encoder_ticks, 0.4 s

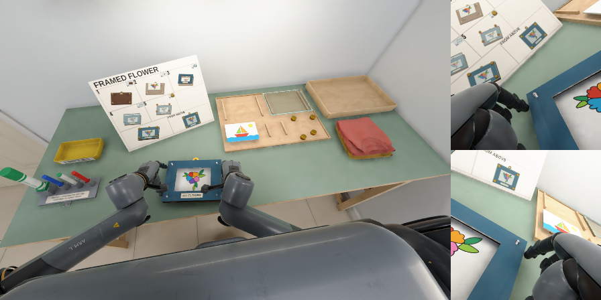R joints -7 27 -57 122 -26 -78 75, 385 -54 790, 4 11 -99, 98 -21 2, 66, tips 21 -8 122, 29 105 123, 6 44 75, -13 40 67. L joints -4 61 -47 128 -2 -55 74, 422 194 791, 3 -7 -100, -100 0 -3, 64, tips 15 9 123, 28 -100 125, 6 -44 74, -13 -40 66. Torso joints 669. Base. Head -9 57. Camera 119 -11 1410, 54 -8 -84, -16 -99 0
1968,2351,1405,3431,1753,1164,2906,66,21,-8,122,29,105,123,6,44,75,-13,40,67,2000,2742,1512,3507,2020,1417,2885,64,15,9,123,28,-100,125,6,-44,74,-13,-40,66,669,0,0,2048,1946,2697

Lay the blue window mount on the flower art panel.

1974,2361,1416,3500,1773,1107,2875,69,18,-12,122,29,106,123,6,44,75,-13,40,67,2002,2793,1549,3572,2077,1388,2879,72,18,13,122,29,-105,124,6,-44,74,-13,-40,66,669,0,0,2048,1947,2697
